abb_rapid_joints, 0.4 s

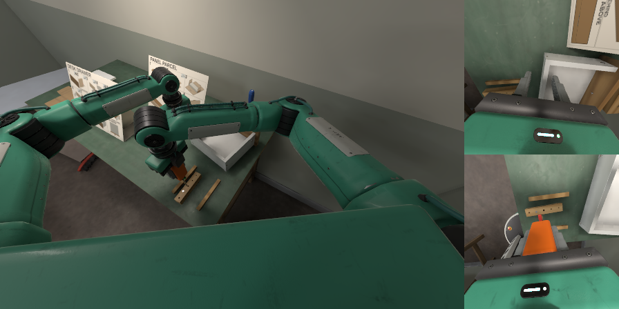R joints 76 -3 -83 105 75 -99 48, 396 155 213, 4 4 -100, 83 -56 1, 42. L joints 79 34 -84 89 81 -87 94, 649 161 171, 2 -4 -100, 63 -77 4, 44. Torso joints 671. Base. Head -6 55. Camera 128 -5 670, 56 -6 -83, -10 -100 0
T_ROB_R: MoveAbsJ [75.7,-2.5,-82.6,104.7,74.6,-99.4,48.3], vmax, fine, tool0;
T_ROB_R: g_MoveTo 41.9;
T_ROB_L: MoveAbsJ [79.0,33.8,-84.0,88.6,80.7,-87.0,93.7], vmax, fine, tool0;
T_ROB_L: g_MoveTo 43.8;
Set_torso [670.8];
Set_base [0.0,0.0,0.0];
Set_head [-5.6,55.5];

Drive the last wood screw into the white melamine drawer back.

T_ROB_R: MoveAbsJ [77.6,-7.5,-84.0,98.4,77.0,-98.6,49.9], vmax, fine, tool0;
T_ROB_R: g_MoveTo 32.3;
T_ROB_L: MoveAbsJ [79.1,33.8,-83.8,88.5,80.8,-87.3,96.0], vmax, fine, tool0;
Set_base [0.1,-0.1,0.0];
